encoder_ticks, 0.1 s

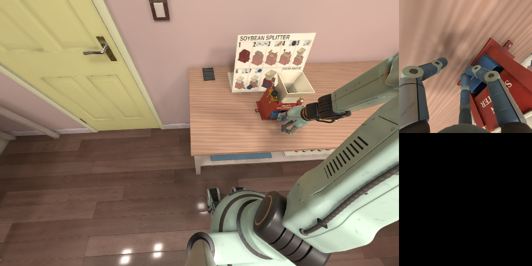R joints 38 18 126 59 22 -93, 378 -237 44, 38 1 -93, 93 1 38, 27, tips 0 -47 147, 8 4 147, -9 4 147. Torso joints 271. Base. Camera 35 207 620, 46 -2 -89, -5 -100 0
2484,2256,3482,2724,2297,993,27,0,-47,147,8,4,147,-9,4,147,271,0,0,2048

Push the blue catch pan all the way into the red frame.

2494,2238,3492,2713,2305,999,29,0,-47,147,9,4,146,-9,4,146,271,0,0,2048
